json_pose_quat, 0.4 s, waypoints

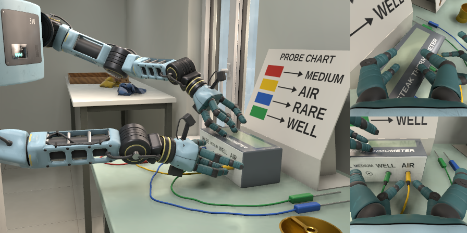R 669 -164 58, 87 41 -28, 42 -91 0, 112, tips 19 -92 115, 19 92 115, -19 17 131, -19 -17 131. L 700 -41 117, 67 -41 -62, -53 -85 0, 46, tips 19 31 131, 19 -31 131, -19 -28 131, -19 30 131. Base. Camera 625 -939 326, -9 98 -20, 100 9 1
{"right": {"position": [0.669, -0.164, 0.058], "rotation": [0.130, -0.782, -0.174, -0.585], "gripper": 0.112, "thumb": [0.019, -0.092, 0.115], "index": [0.019, 0.092, 0.115], "middle": [-0.019, 0.017, 0.131], "ring": [-0.019, -0.017, 0.131]}, "left": {"position": [0.700, -0.041, 0.117], "rotation": [0.120, 0.866, -0.245, 0.420], "gripper": 0.046, "thumb": [0.019, 0.031, 0.131], "index": [0.019, -0.031, 0.131], "middle": [-0.019, -0.028, 0.131], "ring": [-0.019, 0.030, 0.131]}, "base": [0.000, 0.000, 0.000]}

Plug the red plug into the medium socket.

{"right": {"position": [0.645, -0.158, 0.077], "index": [0.019, 0.091, 0.115]}, "left": {"position": [0.703, -0.039, 0.107], "rotation": [0.117, 0.867, -0.247, 0.417], "middle": [-0.019, -0.041, 0.132], "ring": [-0.019, 0.033, 0.132]}}
